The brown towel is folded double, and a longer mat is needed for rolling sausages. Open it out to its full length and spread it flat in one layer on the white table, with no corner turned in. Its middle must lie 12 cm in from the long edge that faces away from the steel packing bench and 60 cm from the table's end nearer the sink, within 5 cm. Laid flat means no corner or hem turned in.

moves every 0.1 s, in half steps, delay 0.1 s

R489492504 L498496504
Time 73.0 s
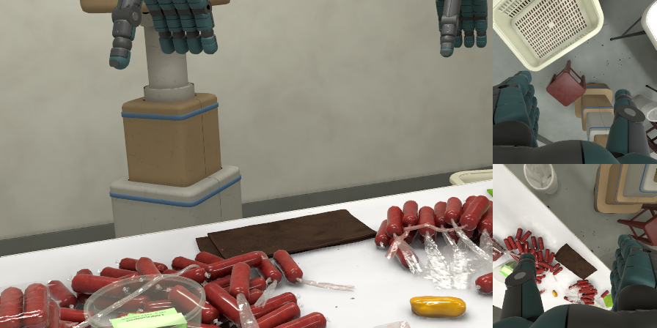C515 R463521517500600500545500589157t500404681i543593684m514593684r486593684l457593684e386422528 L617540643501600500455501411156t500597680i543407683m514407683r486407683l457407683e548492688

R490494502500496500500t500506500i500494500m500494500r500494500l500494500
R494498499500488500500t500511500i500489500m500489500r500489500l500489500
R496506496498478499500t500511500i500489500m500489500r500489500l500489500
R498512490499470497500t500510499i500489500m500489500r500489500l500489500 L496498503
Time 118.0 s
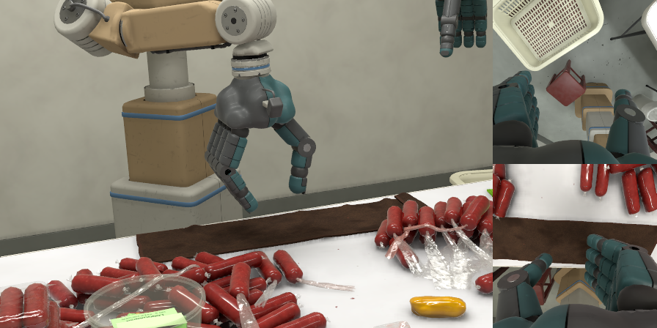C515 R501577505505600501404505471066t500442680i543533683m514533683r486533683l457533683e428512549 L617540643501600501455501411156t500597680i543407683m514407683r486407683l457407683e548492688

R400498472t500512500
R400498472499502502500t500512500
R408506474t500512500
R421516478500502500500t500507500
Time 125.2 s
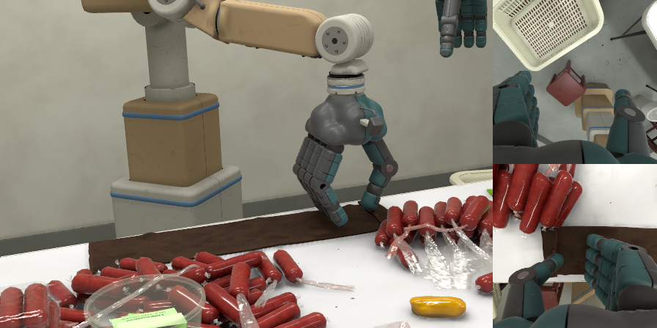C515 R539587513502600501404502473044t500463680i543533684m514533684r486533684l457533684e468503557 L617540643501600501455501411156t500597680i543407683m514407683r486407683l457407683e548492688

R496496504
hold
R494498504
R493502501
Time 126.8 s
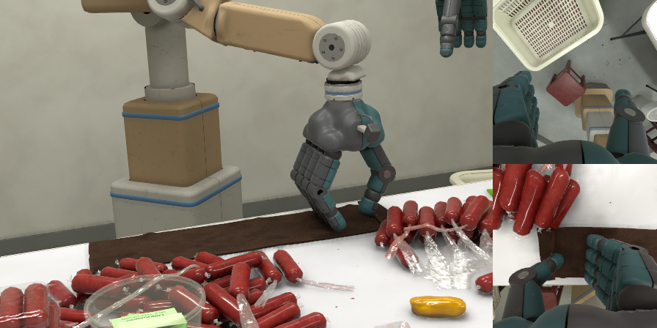C515 R538589512502600500404502473044t500464680i543533683m514533683r486533683l457533683e467503557 L617540643501600501455501411156t500597680i543407683m514407683r486407683l457407683e548492688

R498504504
R496506504i500500501m500500501r500500501l500500501
R496508504
hold
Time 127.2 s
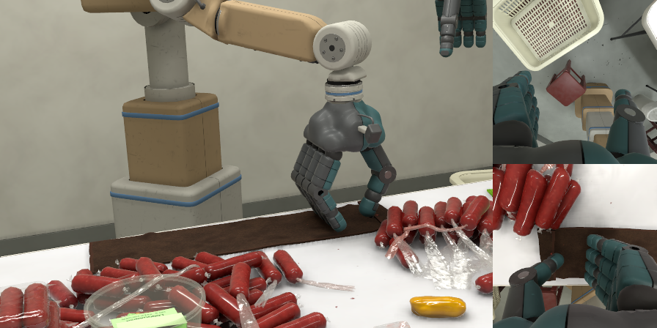C515 R539589512502600500404502473043t500464680i543533683m514533683r486533683l457533683e468502557 L617540644501600500455501411156t500597680i543407683m514407683r486407683l457407683e548492688

Rt500499500
R493510505
hold
Rt500485500l500501500
Rt500474501i500501500m500501500r500501500
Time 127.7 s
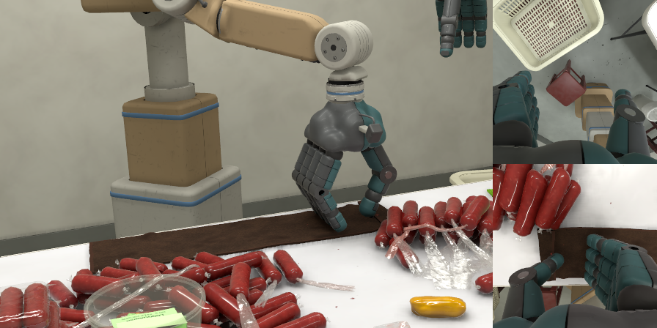C515 R539589512501600500404501473043t500464680i543533684m514533684r486533684l457533684e469502557 L617540644501600500455501411156t500597680i543407683m514407683r486407683l457407683e548492688

Rt500484503
Rt500487502
Rt500490503
Rt500489503
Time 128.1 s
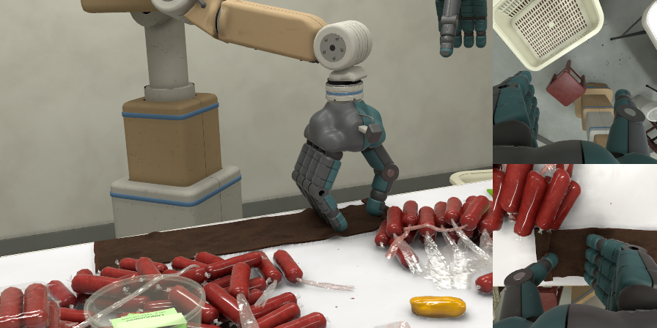C515 R539589512502600500404502473055t500451682i543532683m514532683r486532683l457532683e469502556 L617540643501600500455501411156t500597680i543407683m514407683r486407683l457407683e548492688

Rt500489502
Rt500488502
Rt500487502
Rt500487501
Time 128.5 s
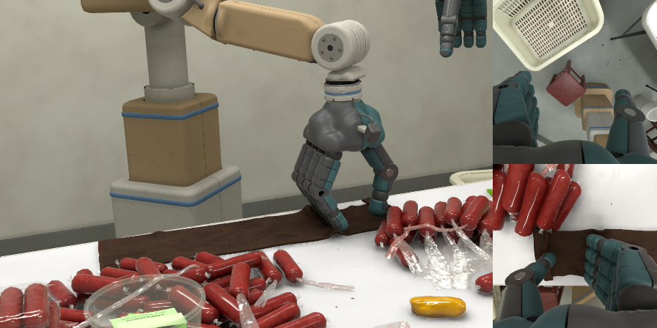C515 R539589512504600501404504472060t500446684i543532683m514532683r486532683l457532683e468502556 L617540643501600500455501411156t500597680i543407683m514407683r486407683l457407683e548492688

Rt500487501
Rt500486500
Rt500486500
Rt500486500
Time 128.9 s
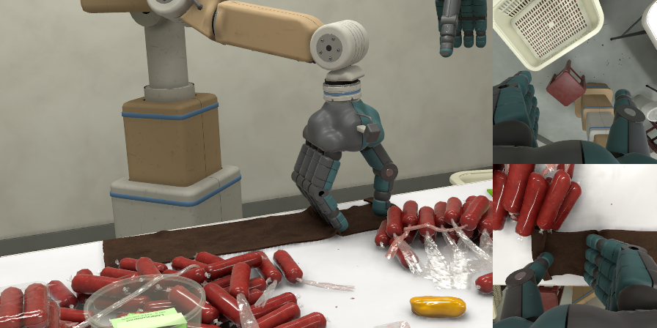C515 R539589512504600501404504472066t500441685i543532683m514532683r486532683l457532683e468503556 L617540643501600500455501411156t500597680i543407683m514407683r486407683l457407683e548492688

Rt500486500
R494512508t500486499
Rt500486499
Rt500486497
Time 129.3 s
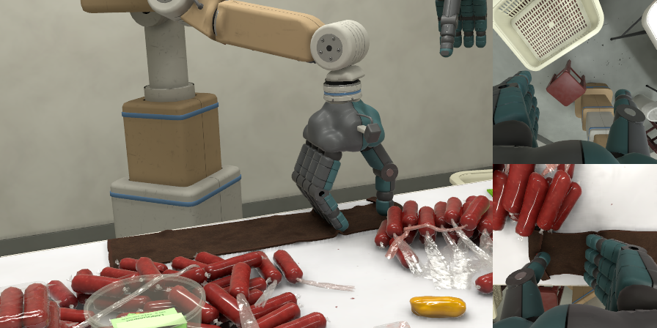C515 R539589512504600501404504472072t500434686i543532683m514532683r486532683l457531683e468502556 L617540644501600500455501411156t500597680i543407683m514407683r486407683l457407683e548492688

Rt500496496
Rt500496496
Rt500499497
Rt500504498
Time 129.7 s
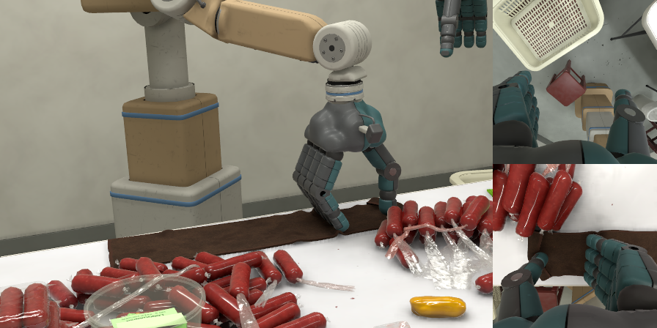C515 R539589512503600501404503472076t500430684i543532683m514532683r486532683l457532683e469502556 L617540643501600500455501411156t500597680i543407683m514407683r486407683l457407683e548492688

Rt500506498
Rt500507498
Rt500508498
hold
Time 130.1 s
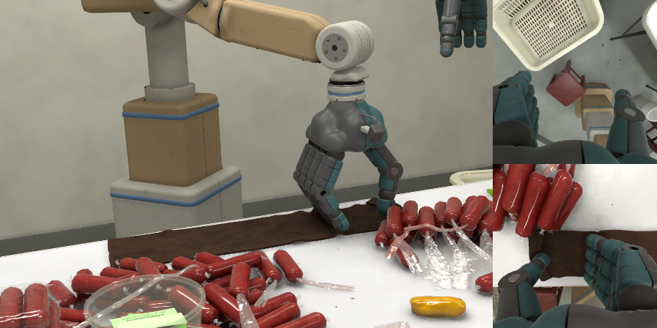C515 R539589512502600500404502472071t500436682i543532683m514532683r486532683l457532683e470501556 L617540644501600500455501411156t500597680i543407683m514407683r486407683l457407683e548492688

hold
hold
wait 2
R487508507502502496500
R487508507504500493500
